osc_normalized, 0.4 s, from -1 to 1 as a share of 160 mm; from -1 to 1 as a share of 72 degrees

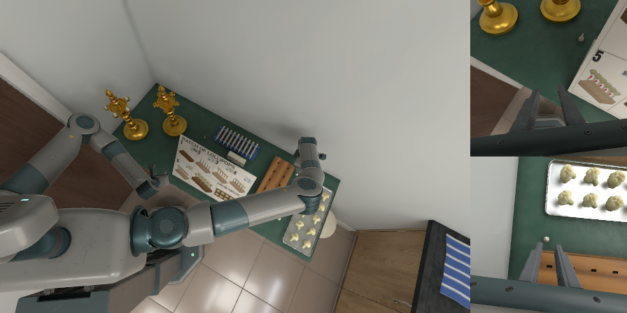R 368 -848 108, -15 -21 -97, -81 58 0, 26. L 370 -88 87, 50 4 -87, 8 -100 0, 39. Base. Camera 51 -370 1227, 33 -10 -94, -6 -99 9

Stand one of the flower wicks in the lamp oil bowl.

[-0.009, -0.023, -0.106, 0.000, 0.000, 0.000, 0.60, 0.000, 0.000, 0.000, 0.000, 0.000, 0.000, 0.40, 0.000, 0.000, 0.000]
